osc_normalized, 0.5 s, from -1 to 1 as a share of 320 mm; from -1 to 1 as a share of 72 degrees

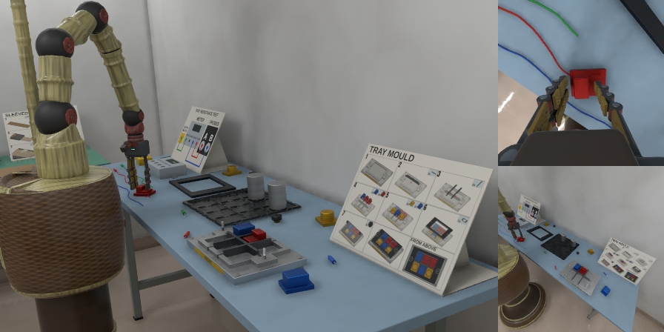R 324 331 843, -1 1 -100, 74 -67 -1, 49. Base. Camera -10 -1777 1376, 35 91 -23, 93 -37 -7

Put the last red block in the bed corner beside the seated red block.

[0.000, 0.000, 0.000, 0.000, 0.000, 0.000, 0.78, 0.000, 0.000, 0.000]
